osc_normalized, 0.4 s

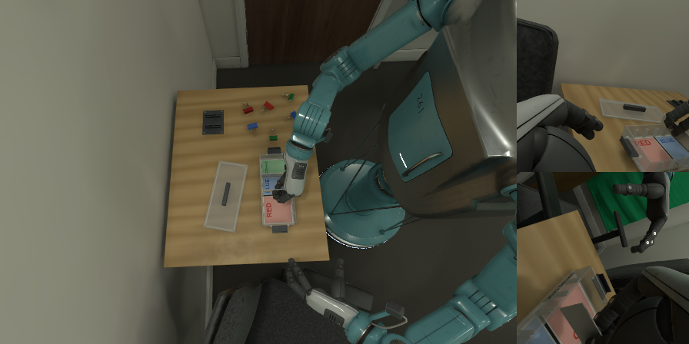R 457 97 66, 42 2 -91, -3 100 0, 0, tips 15 40 125, 21 52 126, 4 54 125. L 378 289 92, 1 -82 -57, -100 -1 0, 96, tips 15 12 123, 21 -106 124, 4 -106 125. Base. Camera 508 278 737, 1 -33 -94, -100 2 -1

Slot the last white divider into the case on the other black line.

[0.011, -0.001, -0.009, 0.124, -0.057, -0.013, 1.00, 0.000, 0.000, 0.000, 0.000, 0.000, 0.000, 0.000, 0.000, 0.000, 0.000, 0.000, 0.000, 0.000, 0.000, 0.000, -1.00, 0.000, 0.000, 0.000, 0.000, 0.000, 0.000, 0.000, 0.000, 0.000, 0.000, 0.000, 0.000]
